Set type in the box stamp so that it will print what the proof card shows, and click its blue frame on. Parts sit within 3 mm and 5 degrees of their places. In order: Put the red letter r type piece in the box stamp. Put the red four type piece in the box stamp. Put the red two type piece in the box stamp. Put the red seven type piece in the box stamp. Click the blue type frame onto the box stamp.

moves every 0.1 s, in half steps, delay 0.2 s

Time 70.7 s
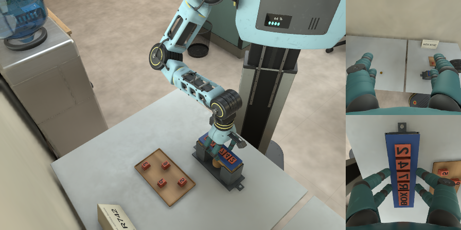C549 R526695375500600499421499439044t518470630i519530630m481530630r481470630e483645437 L593585331441561447432499574112t519566631i519434631m481434631r481566631e686597370

R500498500t500516497
R500494500
R500492502
R500490502
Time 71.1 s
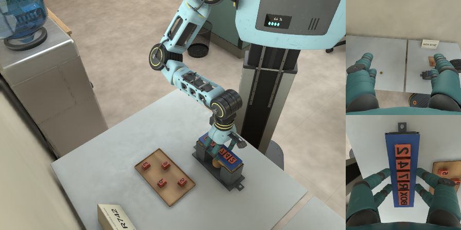C549 R526694375500600499421500439044t518470630i519530630m481530630r481470630e483645437 L593585330441561447432499574112t519566631i519434631m481434631r481566631e685597370

R500490502
Rt500514497i500477494m500479495r500521495
Ri500478494m500480495r500520495
Rt500513497i500479494r500519495
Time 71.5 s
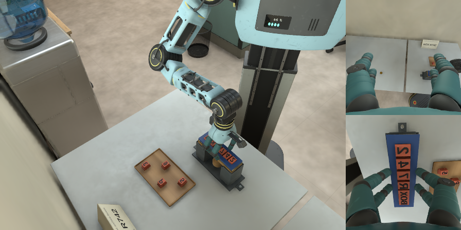C549 R526693374500600500421500439044t518470631i519530631m481531631r481470630e482645437 L593585330441561447432499574112t519566631i519434631m481434631r481566631e686597370

Rm500481495
Ri500480495r500518496
hold
R500502502
R500508502
R500514502
R500516500
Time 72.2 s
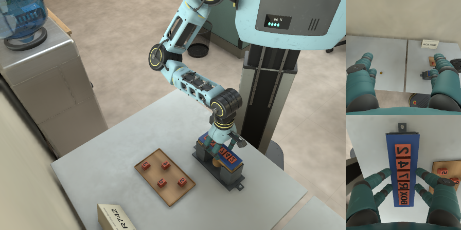C549 R526693375500600500421500439044t518470630i519531631m481531631r481470631e482645437 L593585330441561447432499574112t519566631i519434631m481434631r481566631e686597370

R500518500
R500522500
R500526502
R500528502i500479494m500480495r500519495
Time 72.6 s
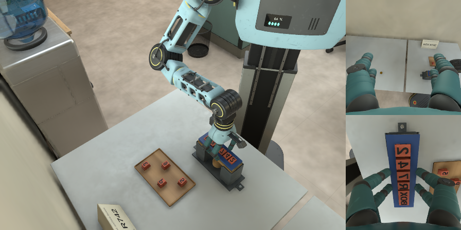C549 R526694374500600499421500439044t518470630i519530631m481531630r481470631e483645438 L593585331441561447432499574112t519566631i519434631m481434631r481566631e686597370

Ri500478494r500520495
R498520500t500514497i500477494m500478495r500521495
R498510500t500515497i500476494m500477494r500522494
R498502500
R498496500e494496496
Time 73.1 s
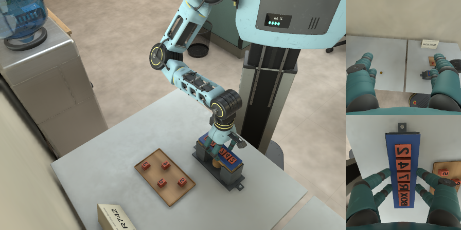C549 R526695375500600499421499439044t518471630i519531630m481531630r481471630e483645438 L593585331441561447432499574112t519566631i519434631m481434631r481566631e686597371

R500492500
R500490502
R500488502
hold
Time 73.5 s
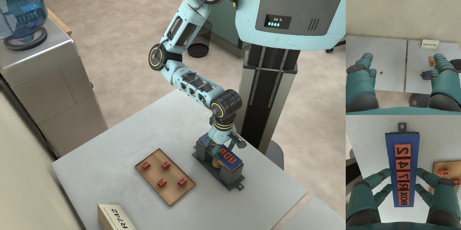C549 R526694374500600500421500439044t518470630i519530630m481530630r481470630e482644437 L593585330441561447432499574112t519566631i519434631m481434631r481566631e685597370

hold
hold
Rt500515497i500477494m500478495r500522494
hold
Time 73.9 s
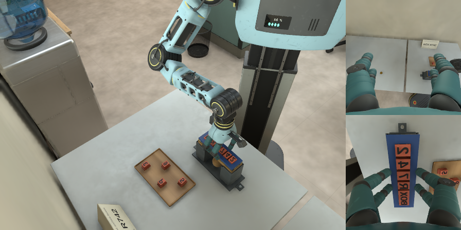C549 R526693374500600500421500439044t518470630i519530631m481531630r481470630e482644437 L593585330441561447432499574112t519566631i519434631m481434631r481566631e686597370

hold
R500502502
R500506502t500514497i500478494m500479495r500520495
R500512502
R500516502t500513497i500479495m500480495r500519495
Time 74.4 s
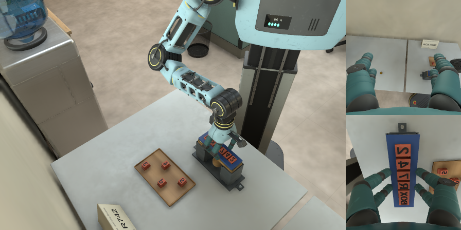C549 R526693374500600500421500439044t518470630i519531631m481531631r481470630e482644437 L593585330441561447432499574112t519566631i519434631m481434631r481566631e686597370

R500518500
R500524500
R500528500
R498532502r500520495
